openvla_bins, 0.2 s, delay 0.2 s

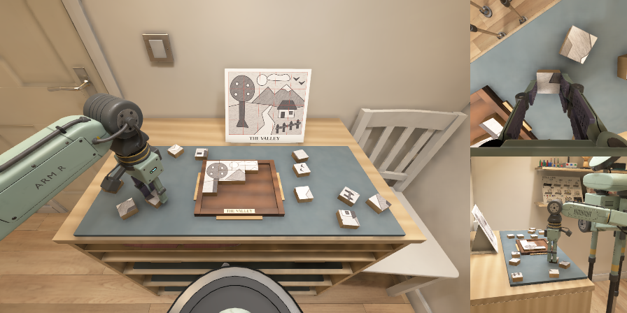R -216 100 504, 0 71 71, -87 -35 34, 39. Base. Head 0 45. Camera 467, 0 -71 -70

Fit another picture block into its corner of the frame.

130 116 116 128 133 133 62 128 128 128 128 128
